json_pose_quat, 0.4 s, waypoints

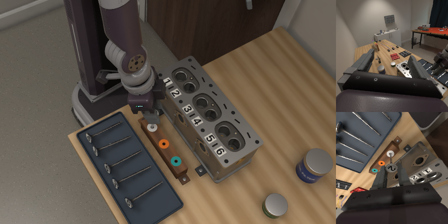R 379 -184 111, 20 20 -96, -72 69 -1, 31. L 407 97 354, 83 -56 -7, -55 -77 -32, 94. Camera 726 -488 927, -35 35 -87, 62 78 7
{"right": {"position": [0.379, -0.184, 0.111], "rotation": [0.132, -0.388, 0.911, 0.053], "gripper": 0.031}, "left": {"position": [0.407, 0.097, 0.354], "rotation": [0.089, 0.657, -0.325, 0.675], "gripper": 0.094}}

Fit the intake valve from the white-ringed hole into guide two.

{"right": {"position": [0.379, -0.184, 0.161], "rotation": [0.133, -0.387, 0.911, 0.053], "gripper": 0.000}}
